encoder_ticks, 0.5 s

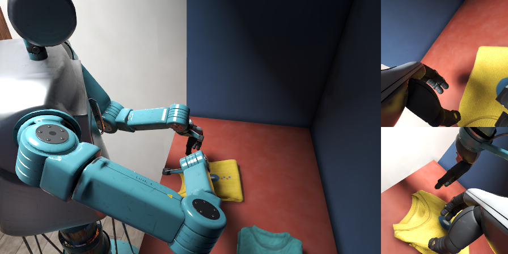R joints 71 37 -103 107 -140 33 -146, 420 -50 88, 4 6 -100, 54 84 7, 50, tips 15 14 124, 21 79 125, 4 79 126. L joints 26 -1 -39 95 -18 -107 76, 449 84 87, -9 -9 -99, -71 -69 13, 49, tips 15 -15 124, 21 -79 125, 4 -79 126. Torso joints 369. Base. Camera 163 -708 886, 25 73 -63, 95 -32 1
2856,2475,876,3261,453,2421,388,50,15,14,124,21,79,125,4,79,126,2340,2034,1608,3131,1844,830,2911,49,15,-15,124,21,-79,125,4,-79,126,369,0,0,2048

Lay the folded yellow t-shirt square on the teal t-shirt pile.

2866,2475,830,3225,488,2334,315,48,15,15,124,21,79,125,4,78,126,2384,2008,1580,3030,1865,802,3071,49,15,-15,124,21,-79,125,4,-78,126,369,0,0,2048
